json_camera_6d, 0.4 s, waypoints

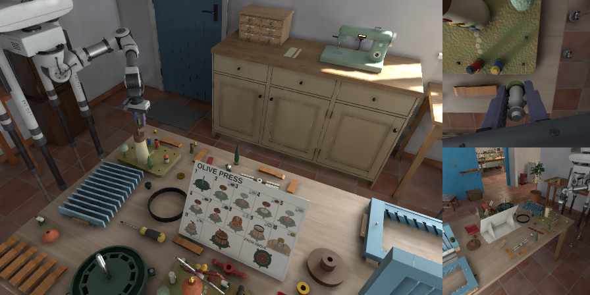R -401 -125 1420, -2 77 64, -98 -16 16, 25. Base. Camera 972, 2 -77 -64
{"arm": {"position": [-0.401, -0.125, 1.420], "rotation": [-0.220, 0.616, -0.756, -0.975, -0.157, 0.156], "gripper": 0.025}, "base": [0.000, 0.000, 0.000]}

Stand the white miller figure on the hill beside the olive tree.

{"arm": {"position": [-0.444, -0.090, 1.388], "rotation": [-0.411, 0.573, -0.709, -0.912, -0.277, 0.304], "gripper": 0.020}, "base": [0.000, 0.000, 0.000]}
